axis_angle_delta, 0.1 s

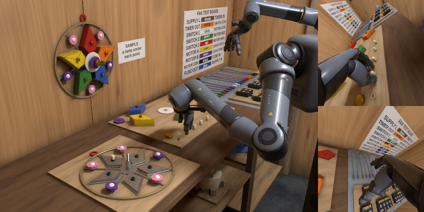R 604 53 283, 0 0 -100, 100 0 0, 96, tips 17 -13 122, 29 106 123, 6 107 125, -18 107 121. L 287 431 37, 10 -6 -99, -85 51 -11, 23, tips 17 -27 124, 25 -66 125, 6 -66 125, -13 -40 66. Base. Camera -774 894 586, 89 -28 -36, -30 -95 0

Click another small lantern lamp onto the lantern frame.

right position: 0.0 0.0 0.0
left position: 0.0 0.0 -0.3; gripper: 1.3; thumb: 0.0 -0.5 0.0; index: -0.1 0.5 0.0; middle: 0.0 0.5 0.0; ring: 0.0 0.0 0.0
base: 0.0 0.0 0.0
